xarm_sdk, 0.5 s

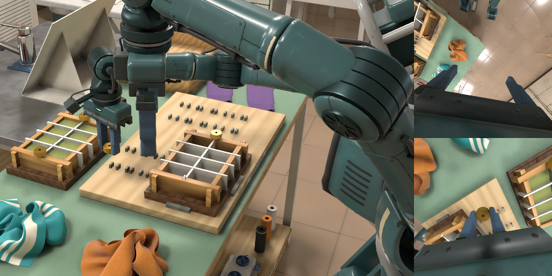R 581 -310 142, 1 -1 -100, 73 -68 1, 29. L 469 117 447, 0 0 -100, 0 100 0, 110. Base. Camera 438 844 867, -6 -85 -52, -100 5 3
right.set_servo_cartesian([580.8, -310.4, 142.0, 179.5, 0.0, 47.1])
right.set_gripper_position(222)
left.set_servo_cartesian([468.9, 117.2, 446.7, -180.0, 0.0, 180.0])
left.set_gripper_position(850)
base.move(0.0, 0.0, 0.0)

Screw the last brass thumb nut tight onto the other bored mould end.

right.set_servo_cartesian([546.2, -299.3, 142.1, 179.8, -0.2, 69.1])
right.set_gripper_position(2)
left.set_servo_cartesian([468.9, 117.4, 446.7, -180.0, 0.0, 180.0])
